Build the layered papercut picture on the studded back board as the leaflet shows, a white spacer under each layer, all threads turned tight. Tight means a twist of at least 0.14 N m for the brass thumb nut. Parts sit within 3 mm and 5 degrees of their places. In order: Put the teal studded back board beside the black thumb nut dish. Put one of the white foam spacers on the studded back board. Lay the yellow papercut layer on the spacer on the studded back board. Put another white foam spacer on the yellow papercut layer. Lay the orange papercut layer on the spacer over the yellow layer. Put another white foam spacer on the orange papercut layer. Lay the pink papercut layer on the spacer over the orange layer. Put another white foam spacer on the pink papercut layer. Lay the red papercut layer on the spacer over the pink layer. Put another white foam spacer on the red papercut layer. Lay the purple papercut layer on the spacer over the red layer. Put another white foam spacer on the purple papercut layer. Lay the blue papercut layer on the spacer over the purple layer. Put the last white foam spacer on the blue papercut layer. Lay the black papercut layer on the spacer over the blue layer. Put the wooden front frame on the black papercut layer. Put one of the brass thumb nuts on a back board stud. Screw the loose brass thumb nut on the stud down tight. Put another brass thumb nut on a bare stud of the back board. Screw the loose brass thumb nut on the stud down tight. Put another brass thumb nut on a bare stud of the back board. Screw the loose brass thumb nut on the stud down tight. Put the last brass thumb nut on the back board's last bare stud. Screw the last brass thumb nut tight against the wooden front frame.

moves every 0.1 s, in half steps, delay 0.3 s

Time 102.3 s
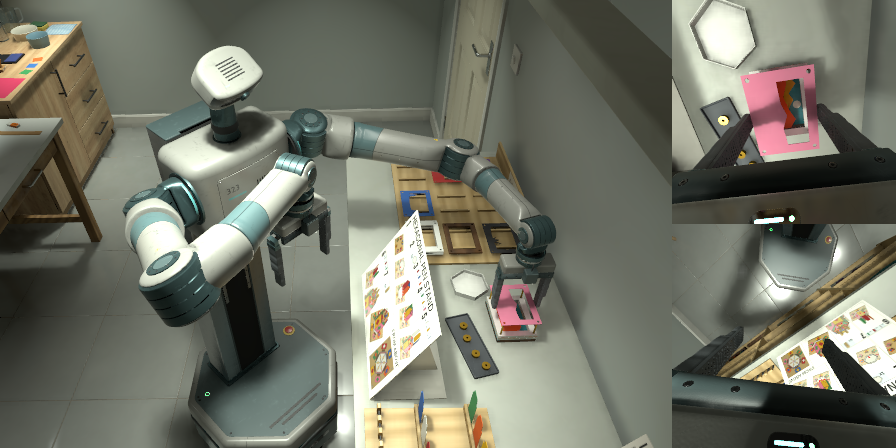C542 R477724467500600500570500571128e434656393 L615786487500600500600500502104e580718565

L497508499
L497512499
L496512501
L497512502
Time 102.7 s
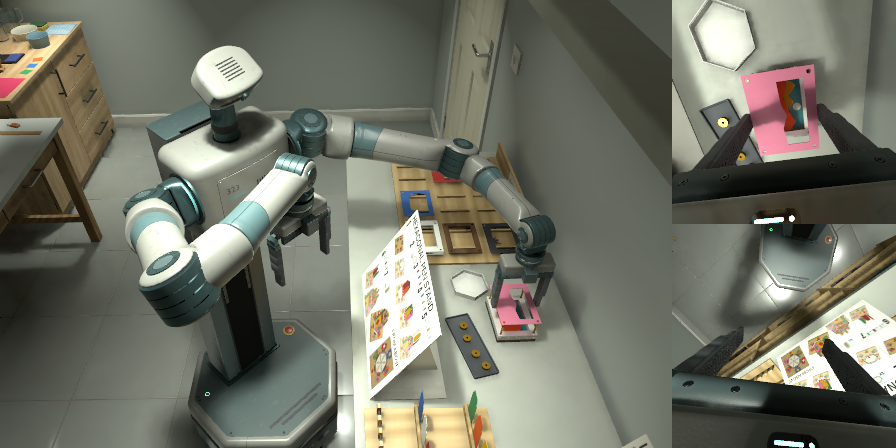C542 R477724467500600500570500571128e434656393 L616786488500600500600500502104e580718566

L496510501
L497512499
L497512499
L497512499
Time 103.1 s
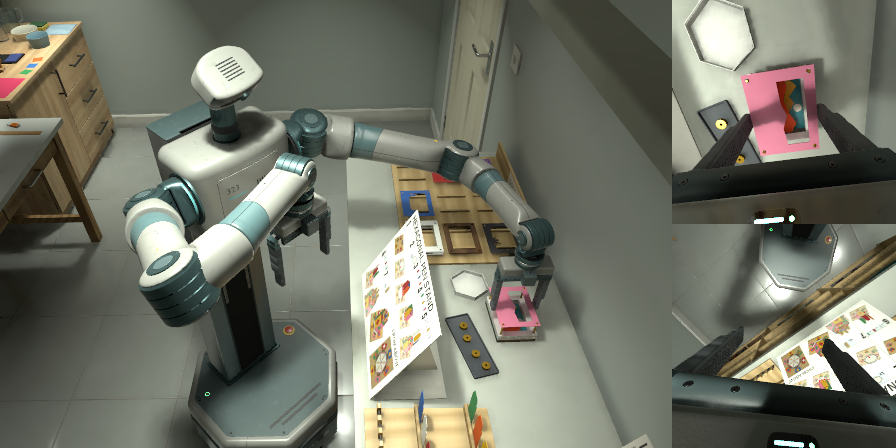C542 R477724467500600500570500571128e434656393 L615789488500600500600500502104e580720566

L498512501
L498512501
L498512501
L497512499
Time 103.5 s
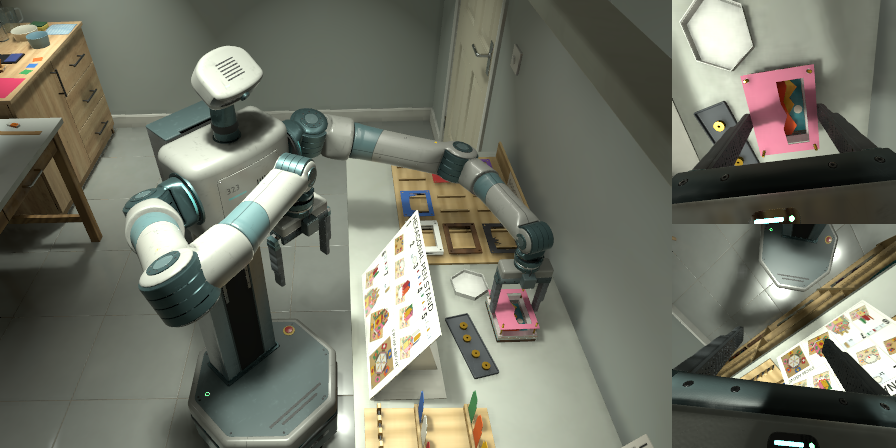C542 R477724467500600500570500571128e434656393 L615791488500600500600500502104e580721565

L496510501
L496510501
L497510499
L498512501
